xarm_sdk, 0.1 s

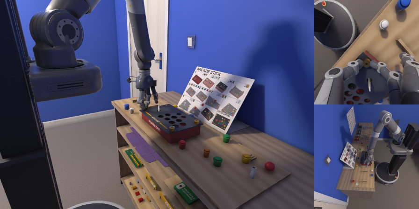R 448 166 93, 0 0 -100, 79 61 0, 17, tips 0 -22 175, 30 99 175, 0 19 177, -30 99 175. Base. Camera -5 -688 477, 49 79 -36, 85 -53 1
arm.set_servo_cartesian([448.2, 165.6, 93.1, -180.0, -0.2, 127.7])
arm.set_gripper_position(96)
arm.move_thumb(0.0, -21.7, 174.8)
arm.move_index(30.3, 99.3, 174.9)
arm.move_middle(0.0, 18.9, 177.4)
arm.move_ring(-30.3, 99.3, 174.8)
base.move(0.0, 0.0, 0.0)

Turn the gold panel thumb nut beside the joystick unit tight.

arm.set_servo_cartesian([448.3, 165.8, 93.9, -180.0, -0.2, 127.7])
arm.set_gripper_position(71)
arm.move_thumb(0.0, -22.7, 174.8)
arm.move_index(30.3, 99.0, 175.0)
arm.move_middle(0.0, 19.9, 177.4)
arm.move_ring(-30.3, 99.0, 175.0)
base.move(0.1, 0.0, 0.0)
